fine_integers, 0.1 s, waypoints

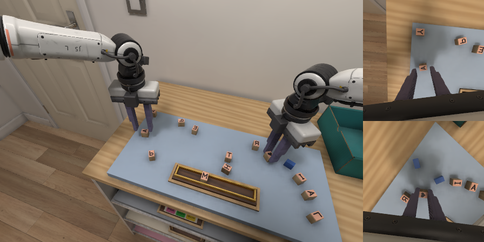R 521 -177 50, 0 -1 -100, -91 -41 0, 23. L 517 237 76, 0 -1 -100, 14 -99 1, 38. Base. Camera 149 19 511, 69 16 -71, 23 -97 0
52088,-17712,5002,26352,-17036,62,2304,51737,23719,7556,31278,2219,21,3799,0,0,0

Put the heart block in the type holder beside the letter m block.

52091,-17709,6706,26356,-17034,64,1413,51728,23673,7606,31270,2154,-22,3799,38,4,-2
